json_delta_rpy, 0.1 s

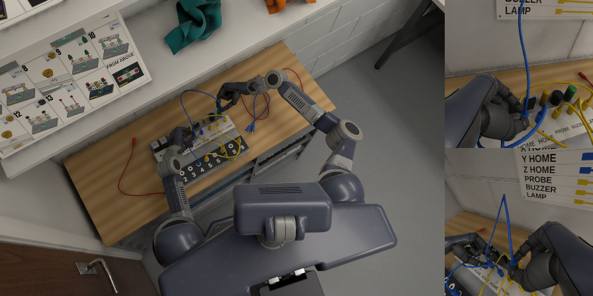R 554 -45 200, -37 62 -69, 86 51 0, 1, tips 16 35 124, 16 58 125, 7 45 63, -10 43 56, -22 42 51. L 520 88 85, 18 -64 -75, -97 -24 -3, 0, tips 15 -37 125, 16 -60 126, 7 -45 63, -10 -43 56, -22 -42 51. Base. Camera -8 133 1444, 31 -10 -95, -30 -96 1

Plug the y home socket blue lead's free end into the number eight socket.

{"right": {"position": {"x": 3.1, "y": 3.6, "z": 12.9}, "rotation": {"roll": -0.6, "pitch": -1.9, "yaw": -1.5}, "grip": 0.00}}
